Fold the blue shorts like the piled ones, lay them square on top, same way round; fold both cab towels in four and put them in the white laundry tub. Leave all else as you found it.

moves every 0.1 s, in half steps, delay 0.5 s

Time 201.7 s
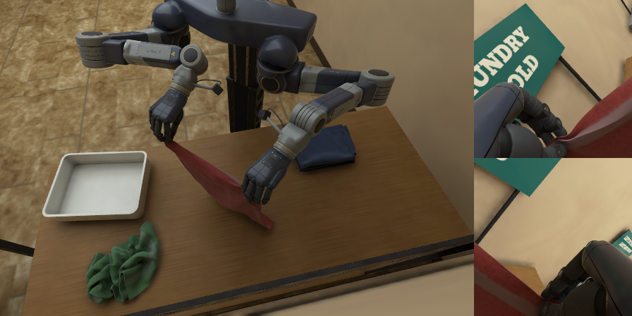C560 R446652355475591466459458419001t515536625i519552626m503553625r487547621l472549609e393617411 L507652312476591466565541564002t514463624i523446626m504446626r487453622l472451609e599634390

R498462504e498462500 L500460504e500462498
R500464504e500462500 L498464504e500462498
R500472504e500468498 L500474504e500466500
Re498482498 L500486504e500482500
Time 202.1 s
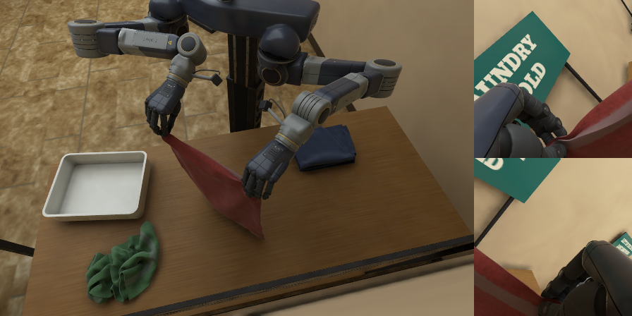C560 R446643355475591466459458419001t515536625i519552626m503553625r487547621l472549609e393608411 L507644312476591466565541564002t514463624i523446626m504446626r487453622l472451609e599625390

hold
hold
hold
hold
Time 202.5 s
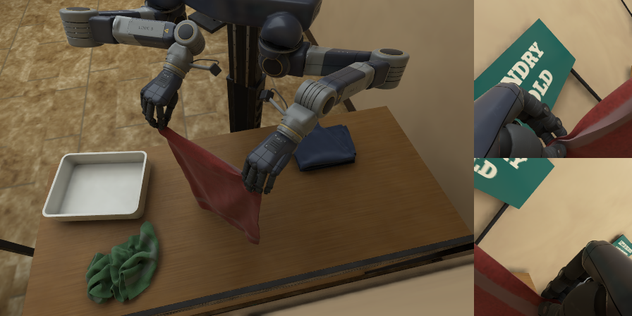C560 R446636355475591466459458419001t515536625i519552626m503553625r487547621l472549609e393599411 L507636312476591466565541564002t514463624i523446626m504446626r487453622l472451609e599617390

hold
hold
hold
hold
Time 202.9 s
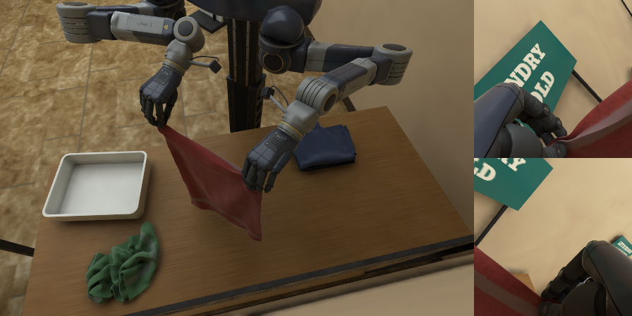C560 R446634355475591466459458419001t515536625i519552626m503553625r487547621l472549609e393597411 L507634312476591466565541564002t514463624i523446626m504446626r487453622l472451609e599615390

hold
hold
hold
hold
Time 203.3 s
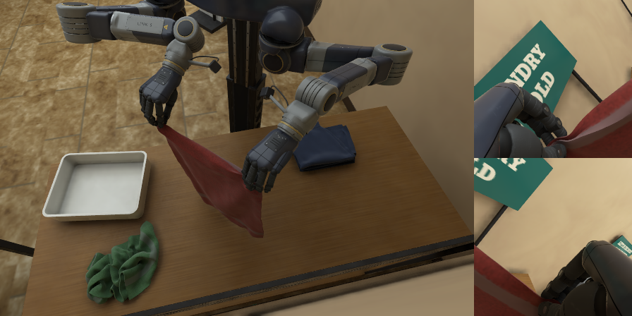C560 R446633355475591466459458419001t515536625i519552626m503553625r487547621l472549609e393597411 L507634312476591466565541564002t514463624i523446626m504446626r487453622l472451609e599615390

hold
hold
hold
hold
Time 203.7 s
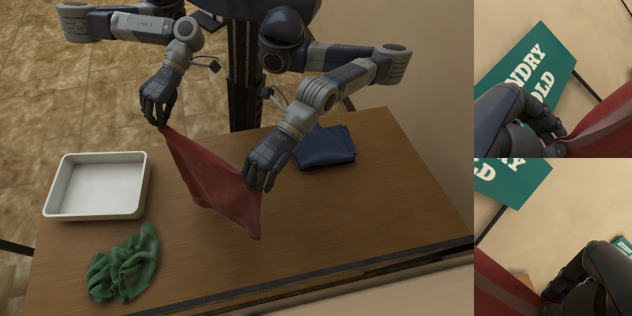C560 R446633355475591466459458419001t515536625i519552626m503553625r487547621l472549609e393597411 L507634312476591466565541564002t514463624i523446626m504446626r487453622l472451609e599615390

hold
hold
hold
hold
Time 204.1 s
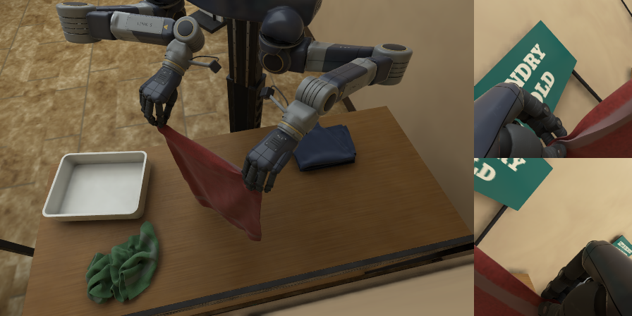C560 R446633355475591466459458419001t515536625i519552626m503553625r487547621l472549609e393597411 L507634312476591466565541564002t514463624i523446626m504446626r487453622l472451609e599615390

hold
hold
hold
hold
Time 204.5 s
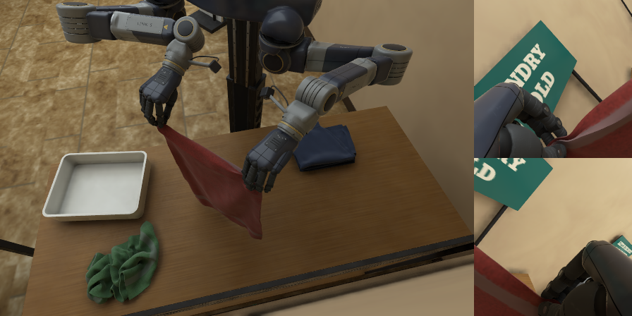C560 R446633355475591466459458419001t515536625i519552626m503553625r487547621l472549609e393597411 L507634312476591466565541564002t514463624i523446626m504446626r487453622l472451609e599615390

hold
hold
hold
hold
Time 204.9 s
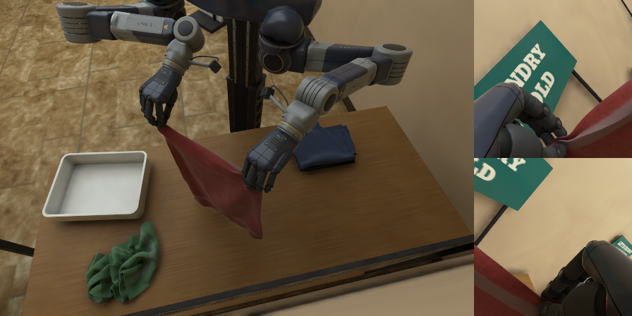C560 R446633355475591466459458419001t515536625i519552626m503553625r487547621l472549609e393597411 L507634312476591466565541564002t514463624i523446626m504446626r487453622l472451609e599615390

hold
hold
hold
hold
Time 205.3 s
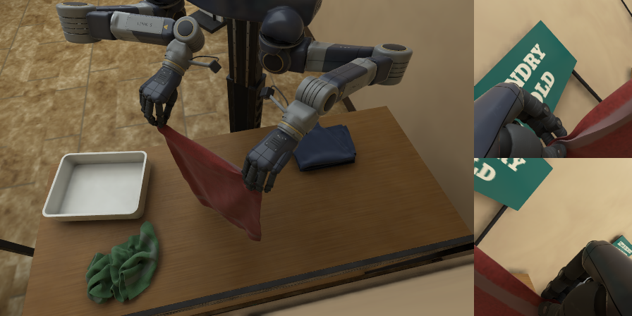C560 R446633355475591466459458419001t515536625i519552626m503553625r487547621l472549609e393597411 L507634312476591466565541564002t514463624i523446626m504446626r487453622l472451609e599615390

hold
hold
Re498512496
Re497530488
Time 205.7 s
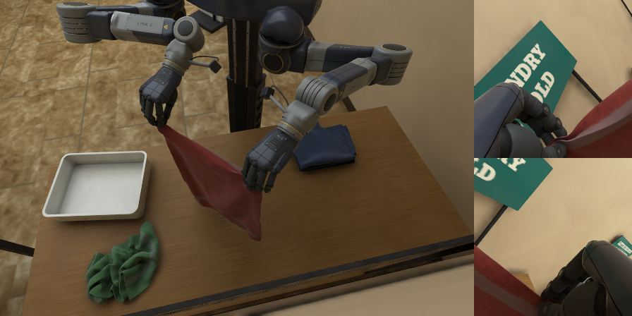C560 R446633355475591466459458419001t515536625i519552626m503553625r487547621l472549609e393597411 L507634312476591466565541564002t514463624i523446626m504446626r487453622l472451609e599615390

R500498504e497540484
Re499530488
hold
hold
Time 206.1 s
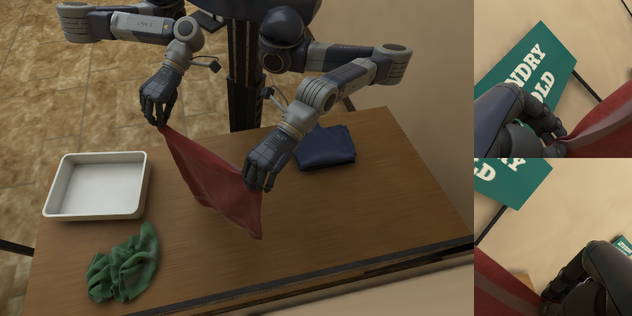C560 R446633355475591466459458419001t515536625i519552626m503553625r487547621l472549609e393597411 L507634312476591466565541564002t514463624i523446626m504446626r487453622l472451609e599615390

B499499501
B497495508
B493488519
B488480532
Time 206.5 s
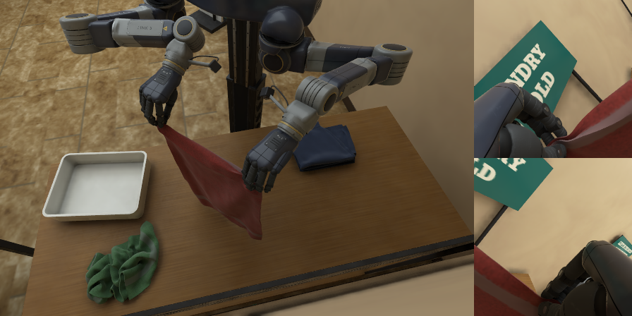C560 R446633355475591466459458419001t515536625i519551626m503553625r487547621l472549609e393604408 L507634312476591466565541564002t514463624i523446626m504446626r487453622l472451609e599615390

B483472543
B480466552
B477461560
B475456566
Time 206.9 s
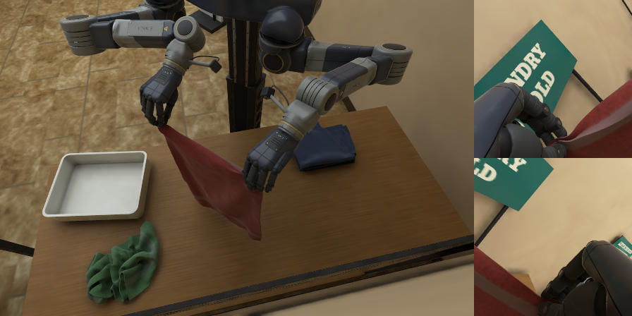C560 R447633355475591465459458419001t515536625i519552626m503553625r487547621l472549609e393604408 L508634312476591466564541565002t514463624i523447626m504446626r487453622l472451609e599615392

B474453571
Li497513495 B474452574
B474451575
B474452573
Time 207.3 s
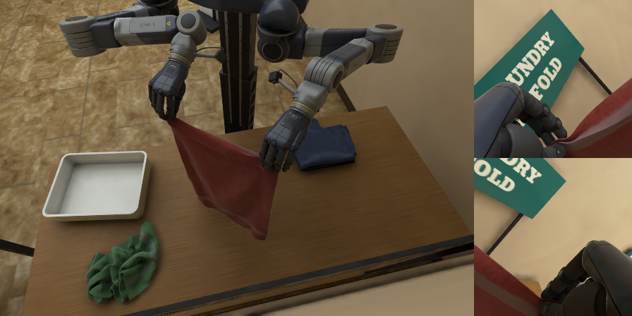C560 R453633362480591463470458414001t516536625i519552626m503552625r487547621l472549609e393604408 L519634327481591463555541572002t513463624i523447626m504446626r487453622l472451609e599614418

B474455569
B476459564
B479463557
B482469548
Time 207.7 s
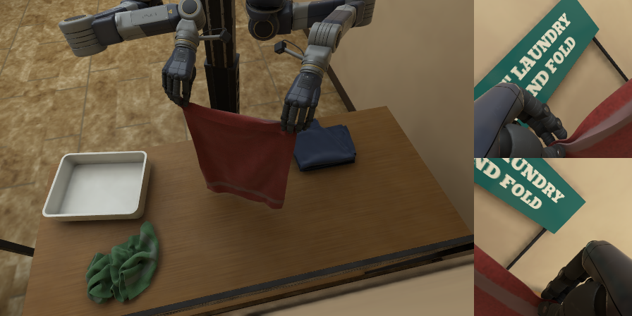C560 R461633375489591459489458410001t516536625i518552626m503552625r487547621l472549609e393604406 L533634356489591460538541583002t512463624i523447626m504446626r487453622l472451609e592614461

B486476537
B490483526
L502500498 B494491515
hold
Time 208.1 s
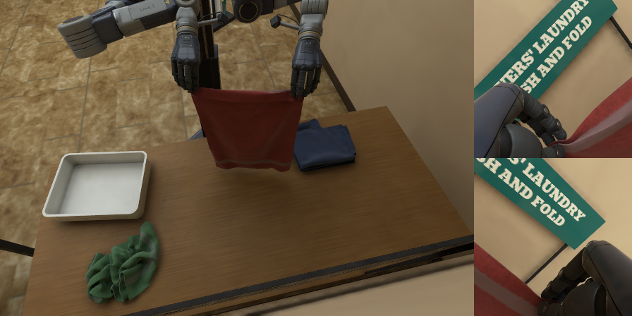C560 R466633388497591458507458410000t516536625i518552626m503552625r487547621l472549609e393604405 L540634383497591458522542588002t511463624i522447626m504446626r487453622l472451609e576615501

hold
hold
hold
hold
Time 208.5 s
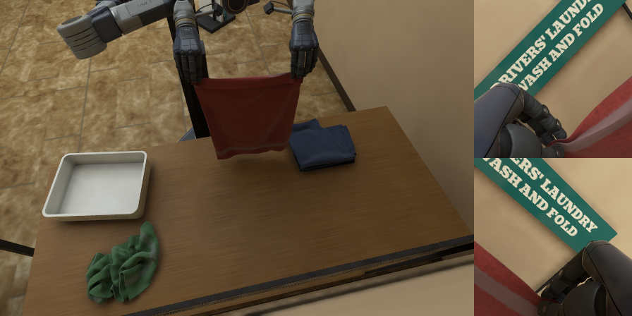C560 R467633398503590458520458412000t516536625i518552626m503552625r487547621l472549609e393604404 L542634403503591458509542591002t511463624i522448626m504446626r487453622l472451609e563615522

hold
hold
hold
hold
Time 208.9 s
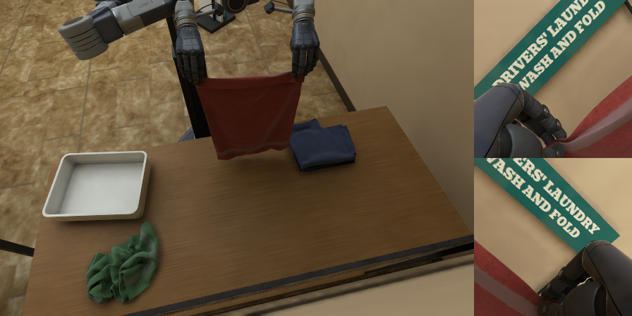C560 R469633398503591458521458412000t516536625i518552626m503552625r487547621l472549609e394604404 L543634404503591458508541591002t511463624i522448626m504446626r487453622l472451609e562615523

hold
hold
hold
hold
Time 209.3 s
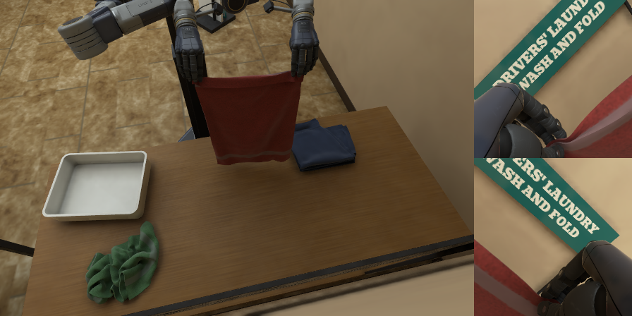C560 R468633399503591458521458412000t516536625i518552626m503552625r487547621l472549609e394604405 L542634404504591458508541591002t511463624i522448626m504446626r487453622l472451609e562614524

hold
hold
hold
hold
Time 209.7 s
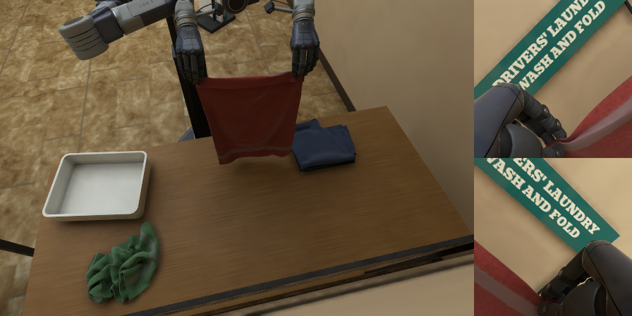C560 R469633398503591458521458412000t516536625i518552626m503552625r487547621l472549609e394604405 L543634404503591458508541591002t511463624i522448626m504446626r487453622l472451609e562615524

hold
hold
hold
hold
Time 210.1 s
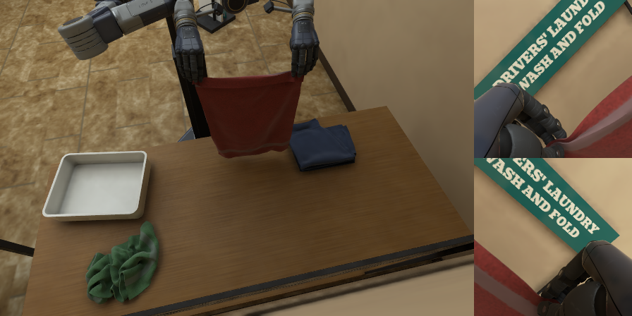C560 R468633398503591458521458412000t516536625i518552626m503552625r487547621l472549609e394604405 L543634404504591458508541591002t511463624i522448626m504446626r487453622l472451609e562615524

hold
hold
hold
hold
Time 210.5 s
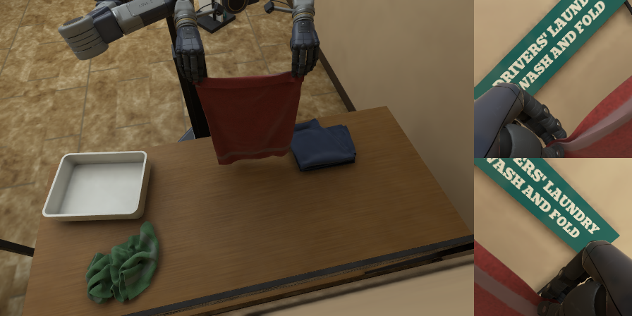C560 R468633398503591458521458412000t516536625i518552626m503552625r487547621l472549609e394604405 L543634404503591458508541591002t511463624i522448626m504446626r487453622l472451609e562615524

hold
hold
hold
hold
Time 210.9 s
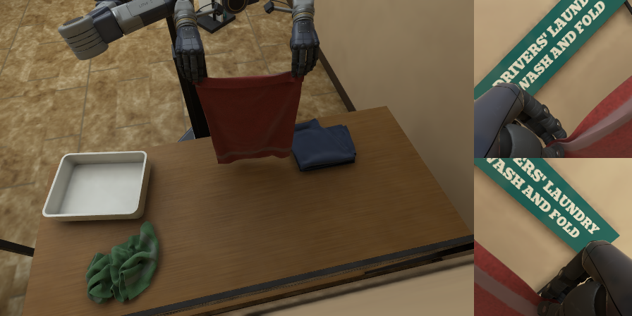C560 R468633398503591458521458412000t516536625i518552626m503552625r487547621l472549609e394604405 L543634404503591458508541591002t511463624i522448626m504446626r487453622l472451609e562615524

hold
hold
hold
hold
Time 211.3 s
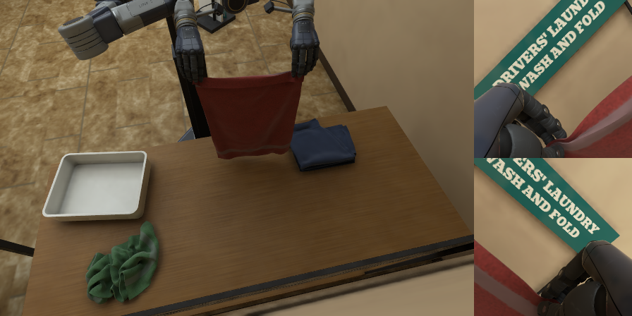C560 R468633398503591458521458412000t516536625i518552626m503552625r487547621l472549609e394604405 L543634404503591458508541591002t511463624i522448626m504446626r487453622l472451609e562615524

hold
hold
hold
R482498470500498500500 L482496476500496500500
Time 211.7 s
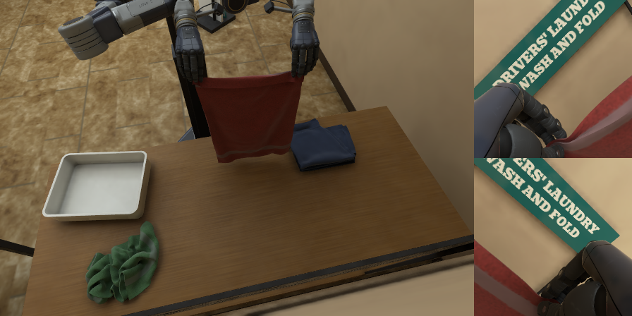C560 R468633398503591458521458412000t516536625i518552626m503552625r487547621l472549609e394604405 L543634404503591458508541591002t511463624i522448626m504446626r487453622l472451609e562615524

R469496437500496500500 L468496451500494500500
R462498423500496498500 L461496439500494500500
R462498425500496498500e429514504 L461494439498492500500e513490419
R464496429500494498500e435512507 L465494443498492500500e511510419
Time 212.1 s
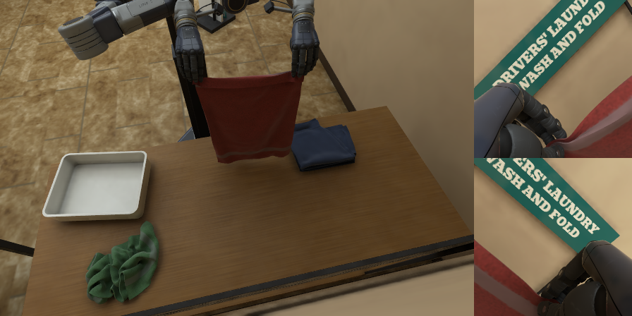C560 R468633398503591458521458412000t516536625i518552626m503552625r487547621l472549609e394604405 L543634404503591458508541591002t511463624i522448626m504446626r487453622l472451609e562615524

R468496431e441516509 L468494447498492502500e509520414
R470496431498496500500e447518510 L468496447500492502500e503510414
R468496431498494500500e453520510 L467494445500492500500e497510411
R466496429e457520510 L465494443498492500500e493516411
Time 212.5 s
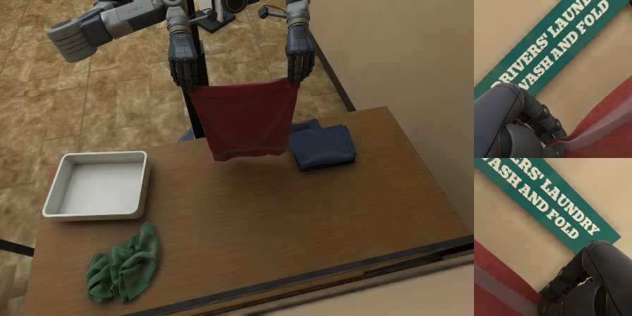C560 R464633387504591458522458412000t516536625i518552626m503552625r487547621l472549609e382607404 L538634395504591459505541591002t511463624i522448626m504446626r487452622l472451609e564608513

R464498427500496498500e465518509 L463496441498492500500e485510414
R466498429500494498500e469518509 L465496443500492500500e481518414
R468496431e477518506 L469494445500492500500e477520420
R483496438e496514500 L482498446498496500500i498513495e477512436
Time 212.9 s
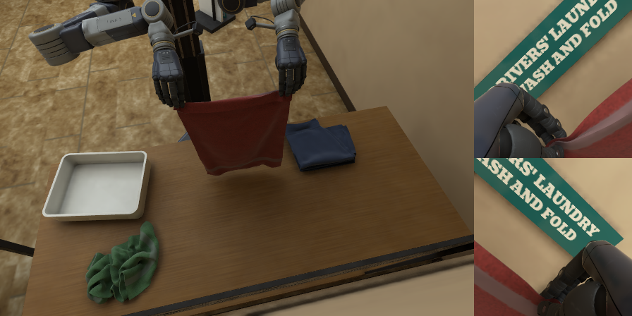C560 R457633370506591458525458413000t516536625i518552626m503552625r487547621l472549609e369610406 L530633382506591459499542591002t511463624i522448626m504446626r487452622l472451609e566611495

R499500446496500498500e510510495 L498500450496498500500e482504454
R506500448 L506500450496498500500e483504462
R506500450496500500500 L506500448496500500500e481504462
R504502450496500500500 L504502448496500500500
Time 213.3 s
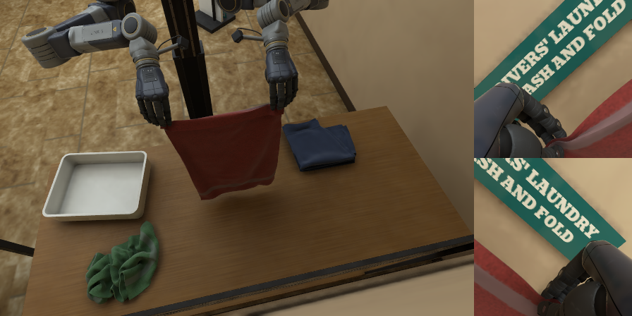C560 R450632354508591459529458414000t516536625i518552626m503552625r487547621l472549609e361613408 L523632368508591459493542591002t510463624i522448626m504446626r487452622l472451609e563614476

R502502448496502498500 L502500448496498500500
R503500446496502498500 L502500448
R502500448 L504500448496498500500
R504500450496500500500e531502491 L504500448
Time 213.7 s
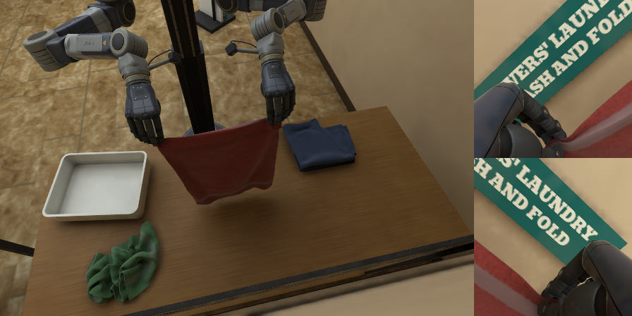C560 R448632340509590458529457414000t516536625i518552626m503552625r487547621l472549609e362615407 L521632356509590458491543590002t510464624i521448626m504446626r487452622l472451609e559616465

R504500454e529500492 L504500454496500500500
R500498472496500498500e521502494 L502498474
hold
hold
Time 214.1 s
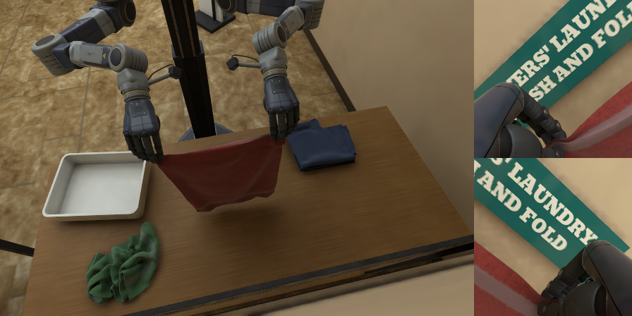C560 R449633327509589456528455415000t516536625i518552626m503552625r487547621l472549609e367617405 L523633343509590456490544589002t510464624i521448626m504446626r487452622l472451609e554617456

hold
hold
Lm500511495
R500500502 L500500500
